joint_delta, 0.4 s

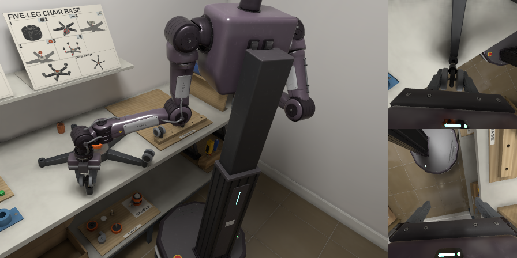R joints -41 2 -5 128 34 -87 45, 239 -244 176, 0 0 -100, 96 26 0, 110. L joints 0 -6 88 90 9 -84 66, 73 571 95, -1 1 -100, -29 -96 -1, 46. Torso joints 900. Base. Camera -778 628 961, 70 -41 -58, -42 -90 13

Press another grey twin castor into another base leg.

L496501484471509528509490 B500500500
